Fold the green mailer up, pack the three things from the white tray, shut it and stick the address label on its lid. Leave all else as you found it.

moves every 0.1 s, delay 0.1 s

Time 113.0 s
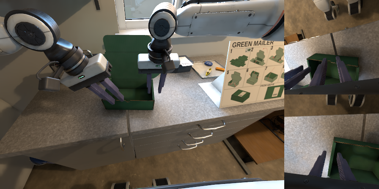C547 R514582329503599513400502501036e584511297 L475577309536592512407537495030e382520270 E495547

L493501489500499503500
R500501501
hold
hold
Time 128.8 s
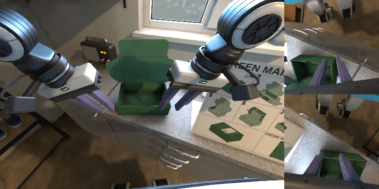C547 R524575301478597512403478494050e613512279 L469576301530594515405531493030e379518265 E495547

R500473500e500477500 L500473500e500476500
R500476500e500477500 L500476500e500477500
R500478500e500478500 L500478500e500478500
R500479500e500478500 L500479500e500479500
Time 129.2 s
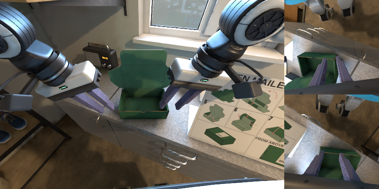C547 R524574302478597512403478494050e613512279 L469575301530594515405531493030e379517265 E495547

R500480500e500479500 L500480500e500479500
R500485500e500481501 L500485500e500481500
R500493500e500489501 L500493500e500489500
R500499500
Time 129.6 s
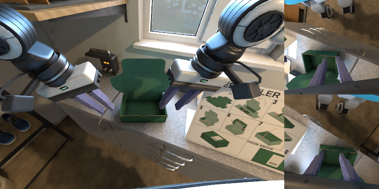C547 R524575302478597512403478494050e613512279 L469576301530594515405531493030e379518265 E495547

hold
hold
hold
hold
Re499492497
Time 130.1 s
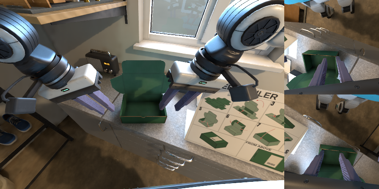C547 R524576301478597512403478494050e613513279 L469577301530594515405531493030e379518265 E495547

Re498483492
Re497478490
Re496478490
Re495477489
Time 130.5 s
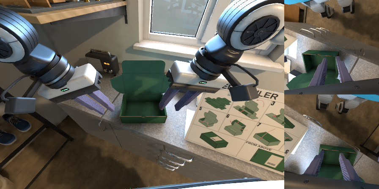C547 R524576302478597512403478494050e612506276 L469577301530594515405531493030e379518265 E495547

Re494477488
Re494479489
hold
hold
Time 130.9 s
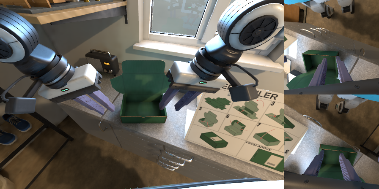C547 R524576301478597512403478494050e610497271 L469577301530594515405531493030e379518265 E495547

hold
hold
hold
R515497519500497498500 L495500499501506502503
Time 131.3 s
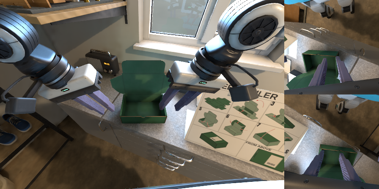C547 R524576301478597512403478494050e610496271 L469577301530594515405531493030e379518265 E495547

R531493539500494497500e511512498 L490499499501512503500
R538493546499494497500e509512499 L489499499501514504500
R538493546499494496500e505510502 L488500498502515504505
R538493545499494496500e500508506 L488500498502515504500
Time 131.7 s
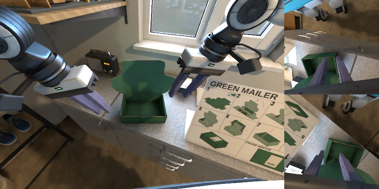C547 R537573317481598509403482487050e613500270 L465577300527595512404526510035e378519264 E495547

R538493544500493496500e498506507 L488500499502514504500
R543496539500493495500e500506505 L488500499502514504500
R549499531500493495500e504508501 L488500498502514504504
R555503519500493496500e511510494 L488499498502514504500
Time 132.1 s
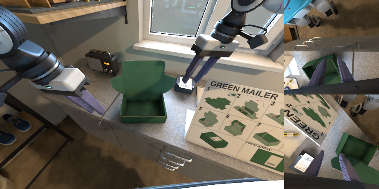C547 R556571334485599505404487477050e614504273 L460577299524597509408520532039e376520262 E495547

R558507510500494496503e516514489 L488499498501514505500
R559508506500494495500e518520489 L489500498501514505500
R560508504500493495500e516519489 L489500499502515504504
R560508504500493496500e513513489 L487500499502514504500
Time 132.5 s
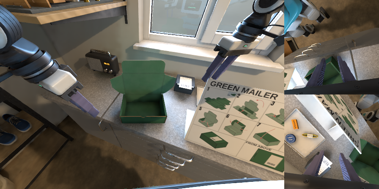C547 R581574338490599503406492467054e620511269 L455576299520598506416513552043e375520261 E495547

R559508504500494496500e510511491 L487500499502514504500
R558510504499494495500e506508495 L488499499502514504500
R558513503499494495500e505508496 L488500499501514504503
R554520501500493495500e507512495 L488500499501514505500
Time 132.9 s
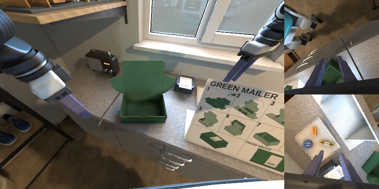C547 R607578340495600501410496457053e624516265 L449576298515599506429507570046e374521259 E495547

R550530498500493496500e508518495 L488500498502514505500
R545537497500494496500 L488499498502514504500
R540542495500494496500 L488499499502514504504
R529548496500495496500 L487500500502514504500
